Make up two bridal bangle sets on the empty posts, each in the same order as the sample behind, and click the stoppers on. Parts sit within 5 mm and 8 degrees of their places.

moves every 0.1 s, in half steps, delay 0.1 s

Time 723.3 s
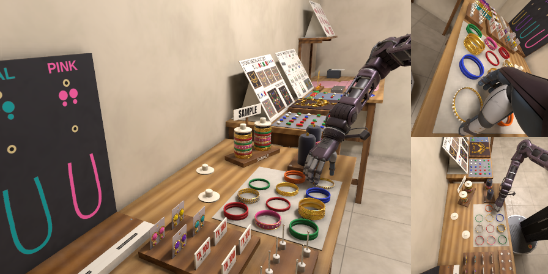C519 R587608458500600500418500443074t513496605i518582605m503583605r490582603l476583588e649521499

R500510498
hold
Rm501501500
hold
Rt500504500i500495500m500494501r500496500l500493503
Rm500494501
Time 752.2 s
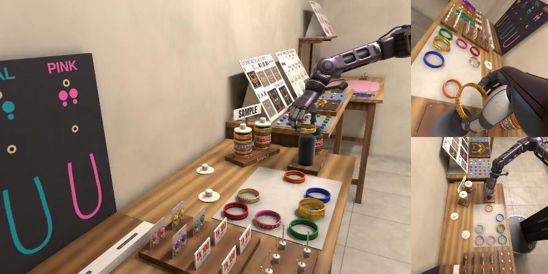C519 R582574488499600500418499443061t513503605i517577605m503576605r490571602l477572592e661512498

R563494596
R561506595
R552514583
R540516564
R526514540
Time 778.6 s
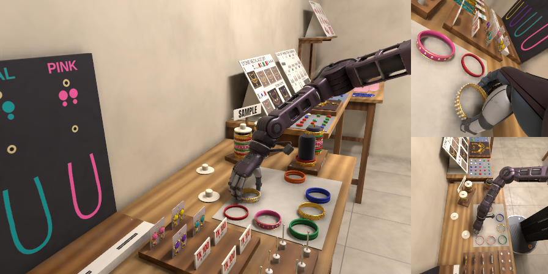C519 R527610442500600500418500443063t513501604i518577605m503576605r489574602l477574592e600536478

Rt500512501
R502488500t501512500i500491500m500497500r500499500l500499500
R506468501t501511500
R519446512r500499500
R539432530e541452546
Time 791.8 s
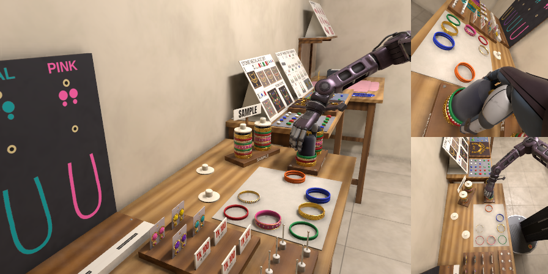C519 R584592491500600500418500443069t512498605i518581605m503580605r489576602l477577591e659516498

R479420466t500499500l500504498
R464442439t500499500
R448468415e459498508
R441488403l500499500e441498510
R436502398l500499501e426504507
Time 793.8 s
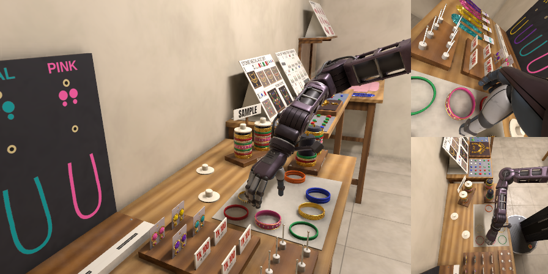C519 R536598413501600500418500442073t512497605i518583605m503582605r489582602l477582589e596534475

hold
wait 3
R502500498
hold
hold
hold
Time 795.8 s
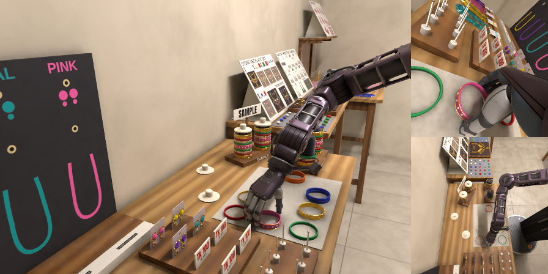C519 R535610412500600500418500443069t512499605i518580605m503580605r489581602l477579590e596541471

Rt500504500i500496500m500495500r500496500
Rt500501500i500498500m500500499r500493500l500498500
Rt500505501i500496501m500499500
Rt500510501i500494501m500499500
Rt501512500i500493500l499501499
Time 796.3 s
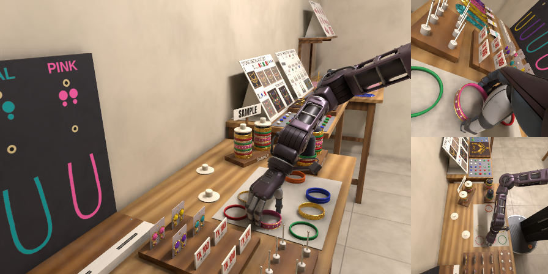C519 R535610412500600500418500443063t512501605i518577605m503576605r489573602l478571593e596541471

R502488500t501511500i500493500
R504466504i500492500m500498500r500499500l499502499
R514442519t501511500i500490500m500496500r500498500l499501499
R528430544l499501499e529448553
R542430566l499502499e546442566
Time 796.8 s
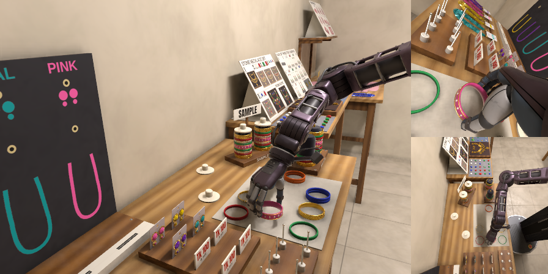C519 R537602414500600500418500443061t513503605i518576605m503576605r489571602l478569593e598538474

R552436579e565444570
R556444587e577446567
R559450589e584448560
R559458591e589450554
R561460593
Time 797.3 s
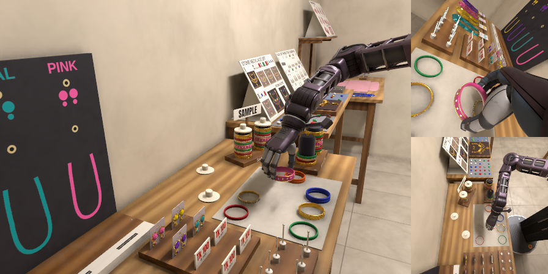C519 R550588435500600500418500443061t513502605i518576605m503575605r489570602l477569593e613525490

R561462595
R561466595
R559470597
R561472597
R561474597
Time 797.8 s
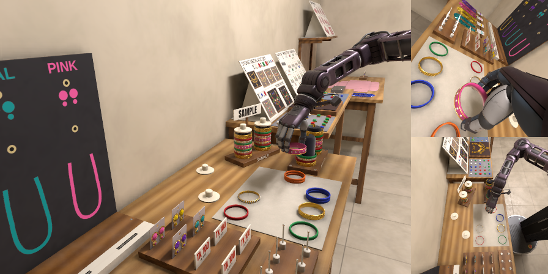C519 R564579459500600500418500443061t513502605i518576605m503575605r489570602l477569593e638516499

R561478597
R561482597
R559488595
R554494583
R542498566
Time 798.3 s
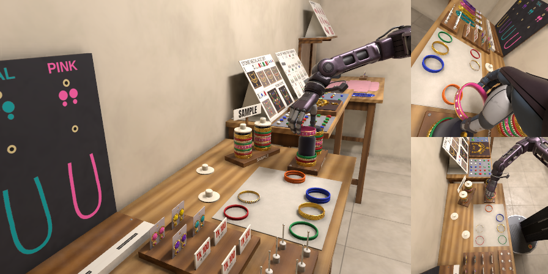C519 R580575483500600500418500443061t513502605i518576605m503575605r489570602l477570593e659512499

R526500544
R512500519
hold
hold
hold
hold
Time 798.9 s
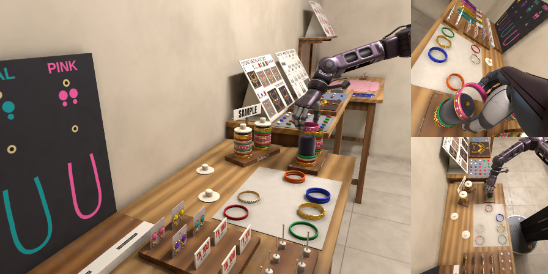C519 R584575491500600500418500443061t513502605i518576605m503575605r489570602l477570593e665511498

R498518498
R498540498
R498556498
R498560498
R498562498
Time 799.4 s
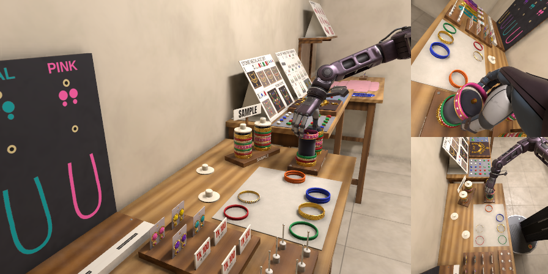C519 R584583491500600500418500443061t513502605i518576605m503575605r489570602l477571593e662513498

R500562498
R500552496
R500540498e484508502
R500522498e490502501
Rt500512500i499491500m501498499l500501499e496500500
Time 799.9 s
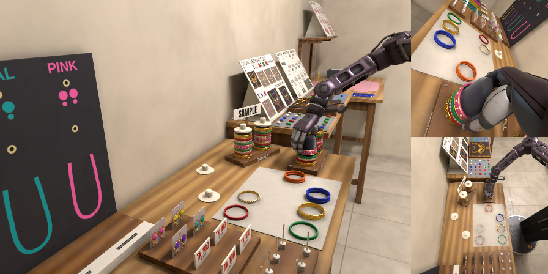C519 R584596491500600500418500443061t513502605i518576605m503575605r489570602l477571593e657516499

hold
hold
hold
Rt500509500i499493500m500498500l500499500
R500496496t500503500i500498500m500499500l500501500
Rt500499500i500501500m500501500r500501500
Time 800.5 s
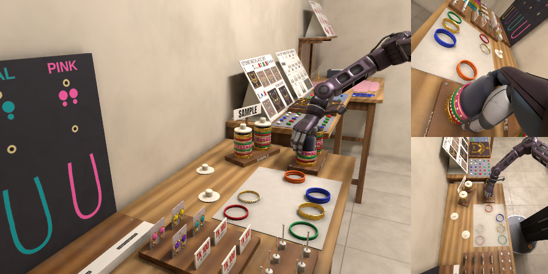C519 R584596491500600500418500443061t513502605i518576605m504575605r489570602l478567594e656516499

R500492498t500497500i500503500m500503500r500504500l499506499
R500472498t500495500i500505500m500506500r500506500l499506498
R500448498t500495500i500506500m500506500r500512500l500509497
R499426494t500497500i500504500l500510497
R497414484i500501500
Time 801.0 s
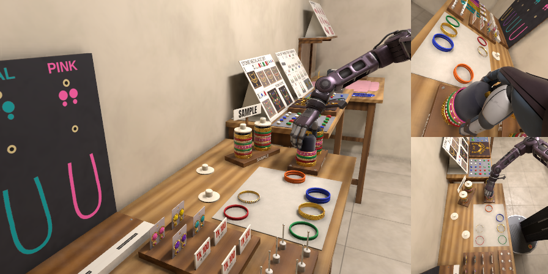C519 R584589490500600500418500443073t512496604i518582605m504581605r489579603l478574592e659515499

R486422455l499507497
R475442424
R466468399
R461488389
R461504385e438506508
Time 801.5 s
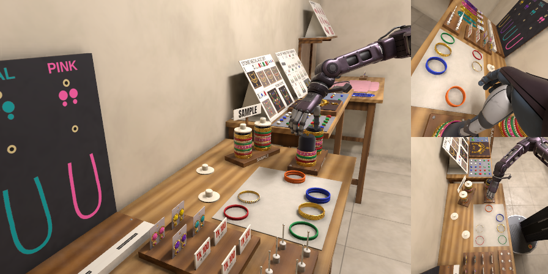C519 R579575475500600501418500443074t512496604i518582605m504582605r489583602l477583588e660512498

R463514385e426508505
R463522385e416512502
R463528385
R463534387
R463538389
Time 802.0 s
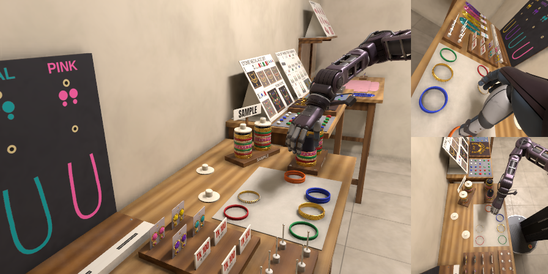C519 R570580447500600500418501442074t512496604i518582605m504582605r489583602l477583588e641515499

R464540391
R466542393
R466546393
R466548395
R466550397
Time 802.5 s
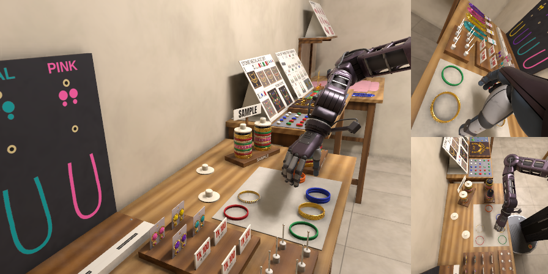C519 R561591421500600500418500442074t512496604i518582605m504582605r489583602l477583588e617529491

R468548401e431558430
R474540420e446544439
R482532439e463532453
R491518469
R497506488
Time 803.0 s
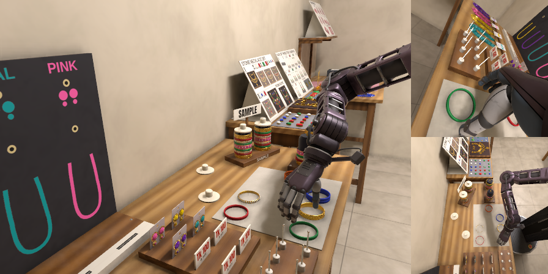C519 R554601401500600500418500443074t512496604i518582605m504582605r489583602l477583588e601542475

hold
hold
R500524498
R500546498
R500554498
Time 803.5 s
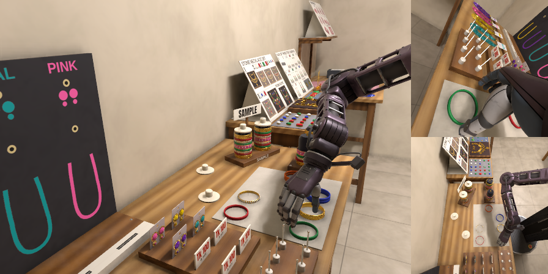C519 R554604401500600500418500443074t512496604i518582605m504582605r489583602l477583588e601543474

R500546500
R500528498
hold
hold
Rm500501501
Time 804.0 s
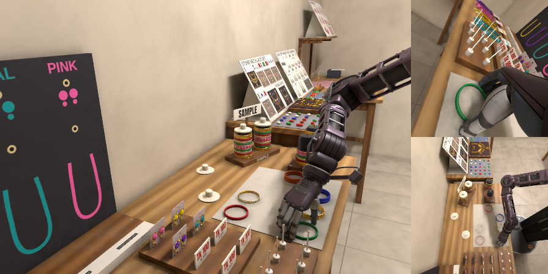C519 R554611400499600500418499443074t512496604i518582605m504582604r489583602l477583588e602548472

R502504500
Rt500505500i500494500m500493501r500496500l500494503
Rm500494501
Rt500505500i500494500r500496500
Rt500506500i500496500r500496500
Rt500506500r500496500
Rt500502500m500499500r500494500l500498501
